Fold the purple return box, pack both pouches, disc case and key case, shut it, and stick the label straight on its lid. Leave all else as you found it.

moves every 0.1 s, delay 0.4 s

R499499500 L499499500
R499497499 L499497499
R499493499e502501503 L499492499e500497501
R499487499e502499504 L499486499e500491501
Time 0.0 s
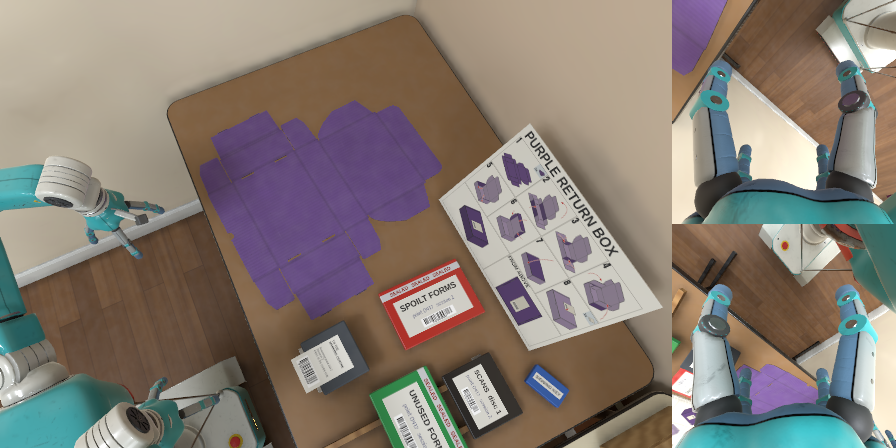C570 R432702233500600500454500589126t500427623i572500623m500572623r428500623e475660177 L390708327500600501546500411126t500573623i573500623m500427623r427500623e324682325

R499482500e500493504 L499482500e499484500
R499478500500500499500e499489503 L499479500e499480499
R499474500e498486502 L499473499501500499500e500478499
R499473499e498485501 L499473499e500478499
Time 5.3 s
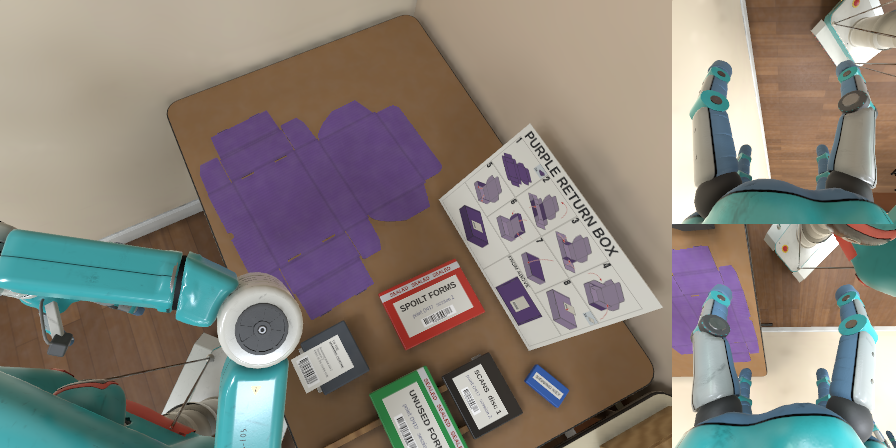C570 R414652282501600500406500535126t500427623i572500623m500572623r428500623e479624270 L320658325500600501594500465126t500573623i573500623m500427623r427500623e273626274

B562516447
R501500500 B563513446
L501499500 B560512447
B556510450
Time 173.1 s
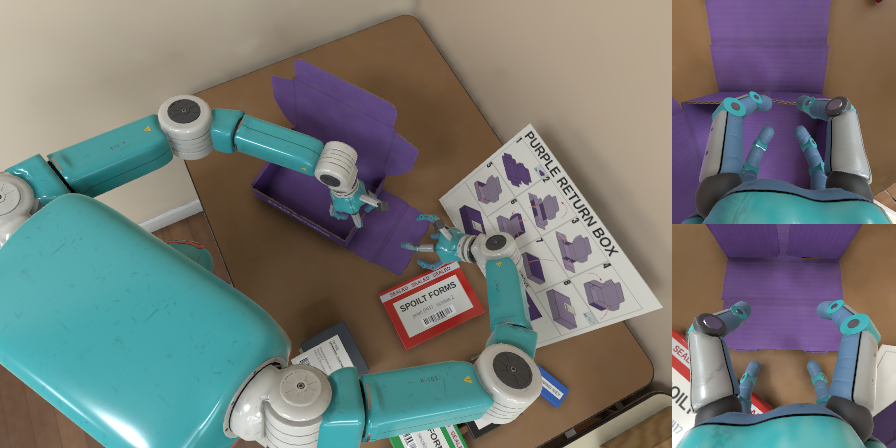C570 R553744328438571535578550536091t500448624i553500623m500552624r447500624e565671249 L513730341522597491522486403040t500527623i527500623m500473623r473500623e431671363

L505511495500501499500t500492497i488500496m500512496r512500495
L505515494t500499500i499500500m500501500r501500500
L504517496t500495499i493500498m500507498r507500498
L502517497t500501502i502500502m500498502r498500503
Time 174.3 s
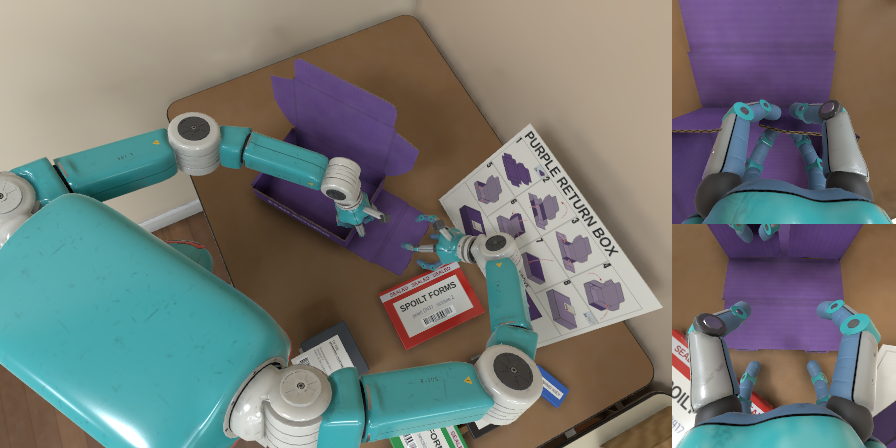C570 R553744328438571535578550536091t500448624i553500623m500552624r447500624e566671249 L516741339523597491521486403021t500519622i516500621m500484621r484500621e434676357

Lt500494500i494500500m500506500r507500500
Lt500495500i494500500m500506500r507500500
Lt500495500i494500500m500506500r507500500
Lt500495500i494500499m500506499r507500499
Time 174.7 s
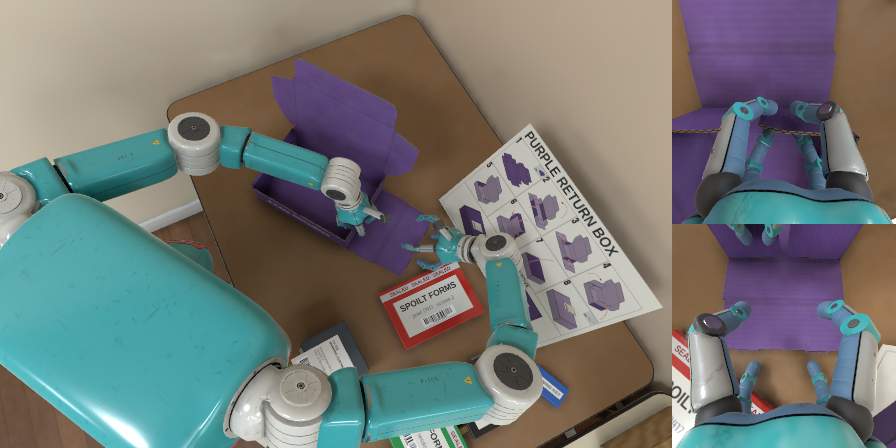C570 R553744328438571535578550536091t500448624i553500623m500552624r447500624e566671249 L516741339523597491521486403022t500518623i518500624m500482624r482500624e434676357

Lt500495500i493500499m500506499r503500499
Li499500499m500506500
Lt500498499i497500498m500502499r505500498
Lt500492496i488500494m500510494r514500493
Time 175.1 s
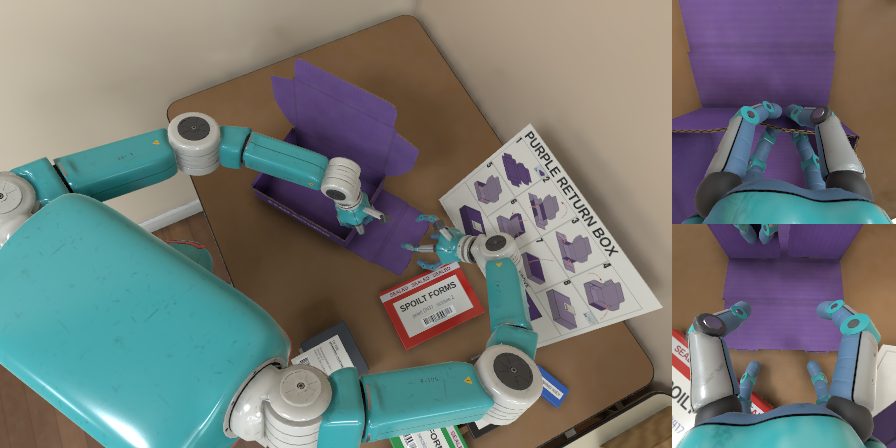C570 R553744328438571535578550536091t500448624i553500623m500552624r447500624e566671249 L516741339523597491521486403010t500511623i512500624m500488624r489500624e434676357

Lt500487492i479500488m500518488r522500487
Lt500483489i476500484m500522485r525500483
Lt500484489
Lm500521485
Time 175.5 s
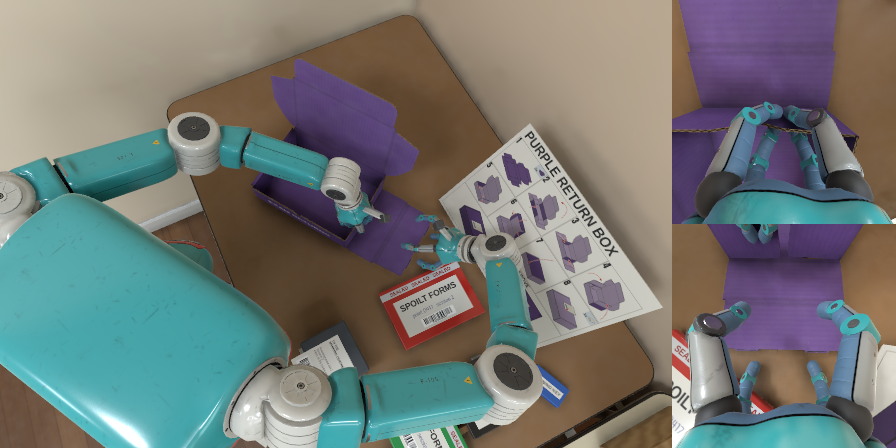C570 R553744328438571535578550536091t500448624i553500623m500552624r447500624e566671249 L516741339523597491521486403005t500509624i511500624m500491624r490500624e434676357

hold
Lt500485490i478500485
hold
L499497500500500499500
L499495500499500498500
L498493501498500497500
L497490501498500496500
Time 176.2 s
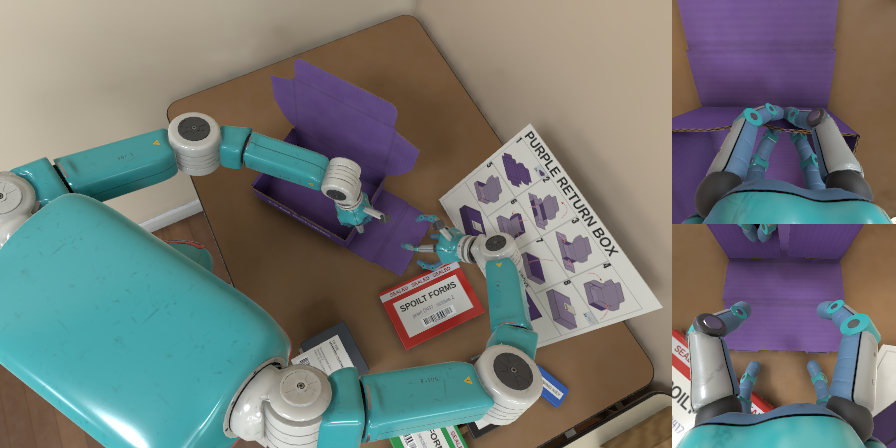C570 R553744328438571535578550536091t500448624i553500623m500552624r447500624e566671249 L516741339522597492522487403003t500508623i509500623m500492623r491500624e434676357

L497489501498500496500
L498490501498500496500
L498492500498500497500
L499494500498501498500
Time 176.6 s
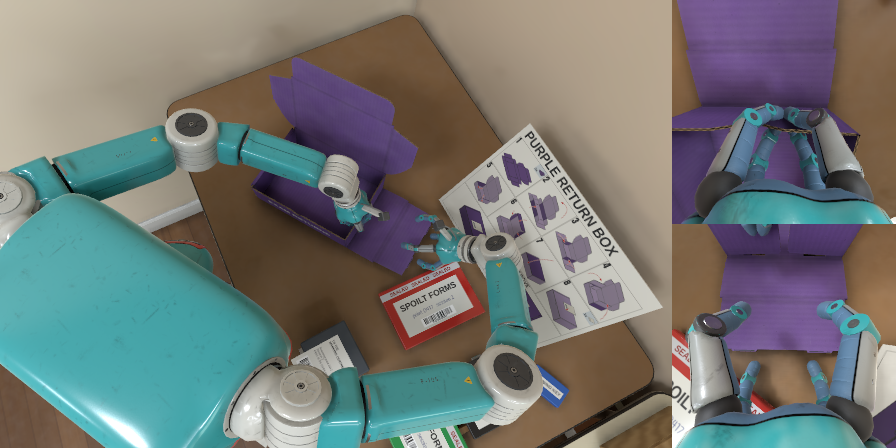C570 R553744328438571535578550536091t500448624i553500623m500552624r447500624e566671249 L515739339525596490521485403003t500508623i509500623m500492623r491500624e433676359

hold
L500498500500500499500
hold
hold
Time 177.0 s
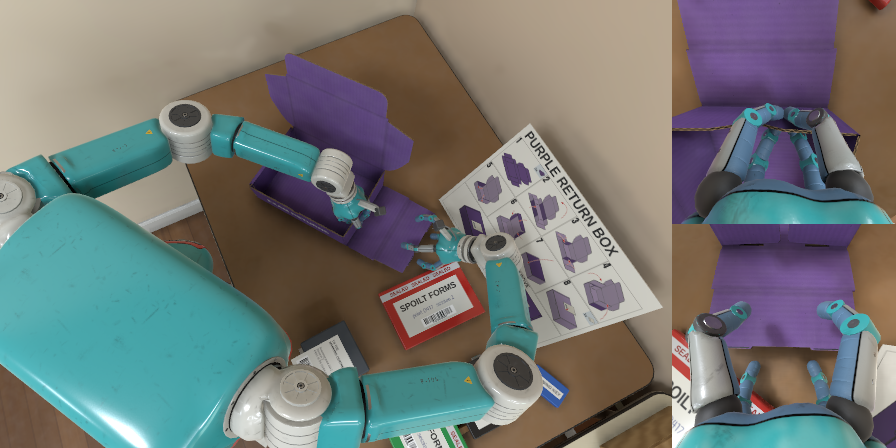C570 R553744328438571535578550536091t500448624i553500623m500552624r447500624e566671249 L515736339529595488520481404003t500508623i509500623m500492623r491500624e430675363

R497500501501500501500
R495501502502500502500
R491502504502500503500 Lm499522484
R488501507502500503500
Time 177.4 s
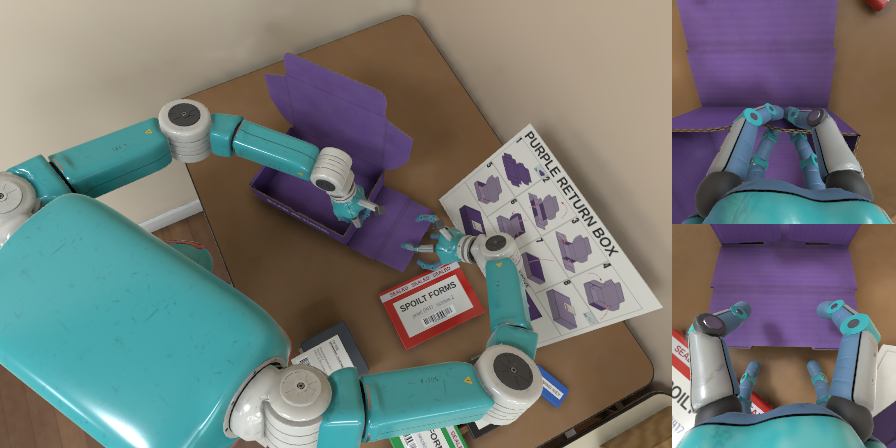C570 R553744328438571535578550536091t500448624i553500623m500552624r447500624e566671249 L515735339529595487520481404003t500508623i509500623m500492623r491500624e429675364

R486500508
R486499507 L499499499
R490499505 L500501498500500500500
R493499503 L501504498501500501500
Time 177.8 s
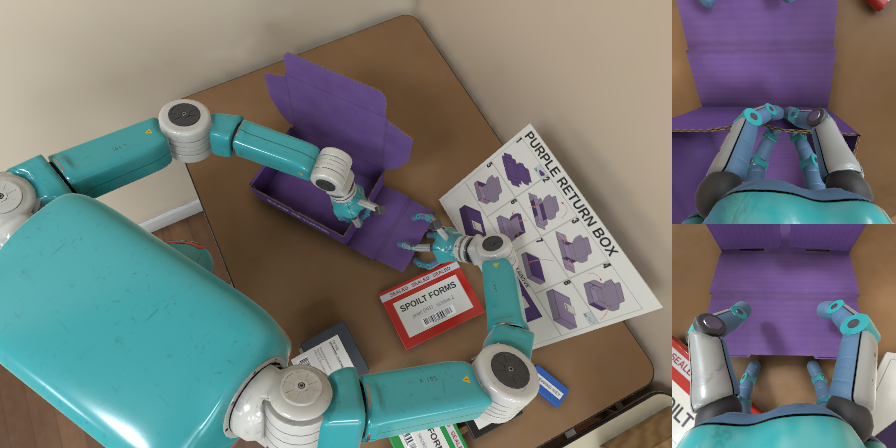C570 R550745329436568537577552537091t500448624i553500623m500552624r447500624e565673250 L515735340529595488520481404003t500508623i509500623m500492623r491500624e429675364

L502507498502500503500
L502510498502500504500
L502509498502500503500
Rm500501499r500500499 L501506498
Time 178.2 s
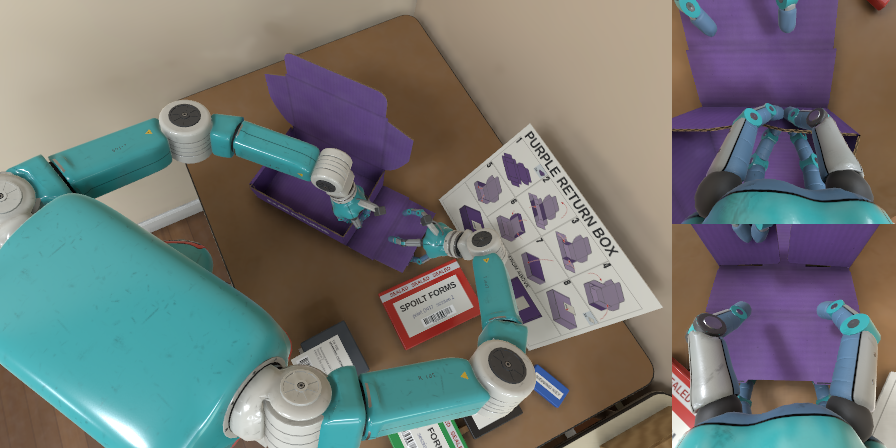C570 R546745332436567537576553538091t500448624i553500623m500552624r447500623e565674251 L515736339528595488520482404003t500508623i509500623m500492623r491500624e430675363

hold
L500500499500500500500
Rr499500500
hold
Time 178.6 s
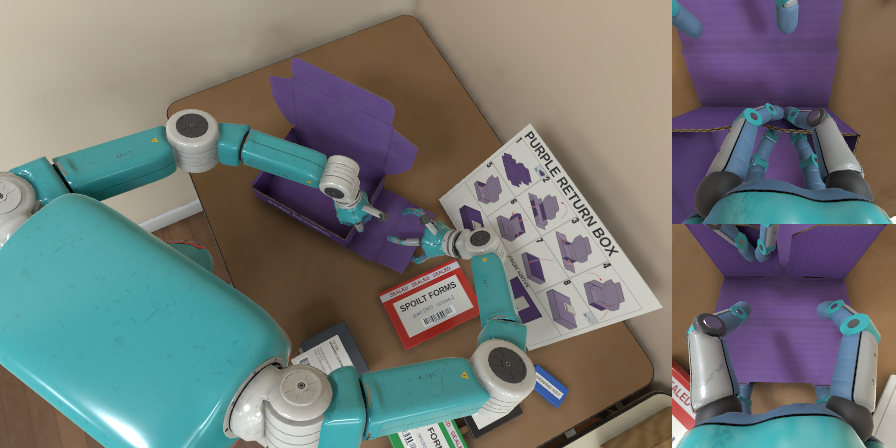C570 R545745333436567537576553538091t500448624i553500623m500552624r448500623e565674251 L516740339523597491521486403003t500508623i509500623m500492623r491500624e433676358

Rm500501500 Lt500488493i483500490m499517489r518500489
Lt500496498i494500497m500506497r507500497
Rm500501501 Lt500501500i501500500m500499500r499500500
Lt500502500i502500500m500498500r498500500
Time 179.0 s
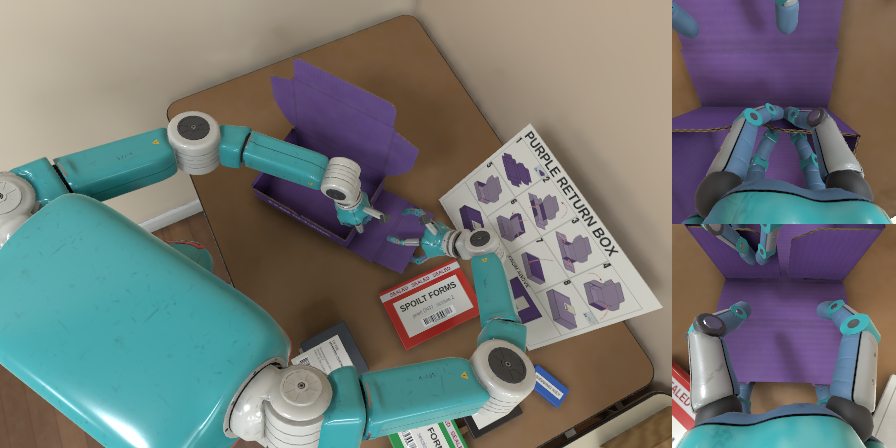C570 R545745333435567537576553538092t500448624i553500623m500553623r447500623e565674251 L516741339522597491521487403003t500508623i509500623m500492623r491500624e434676357

Lt500503500i503500500m500496500r496500500
R499499500 Lt500504500i504500500m500496500r496500500
Lt500509499i509500499m500490500r490500499
Lt500507499i507500499m500492500r492500499
Rm500502500 Lt500504500i504500500m500495500r495500500
hold
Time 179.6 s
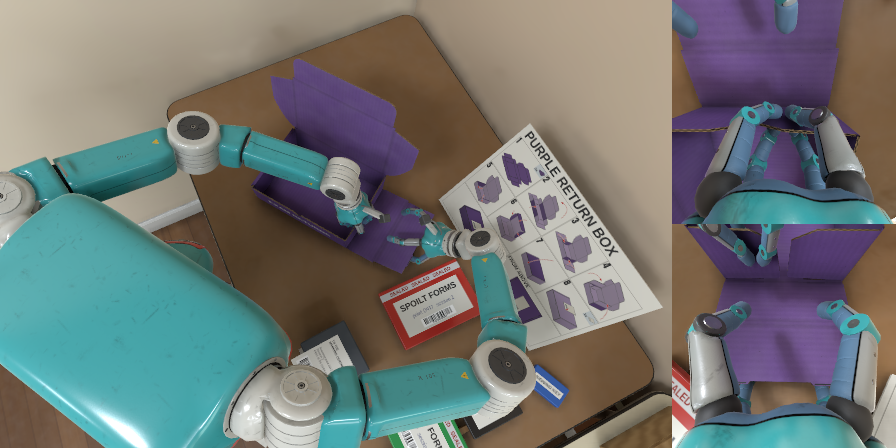C570 R545745333436567537576553538091t500448624i553500623m500552623r447500623e565674251 L516741339523597491521486403009t500512624i512500624m500489623r488500624e434676357

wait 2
L499493500t500504500i504500500m500495500r497500500
L499487501t500508500i508500500m500492500r493500500
L499478502i507500500
Rm500502499 L496472503t500502500i503500500m500497500r497500500
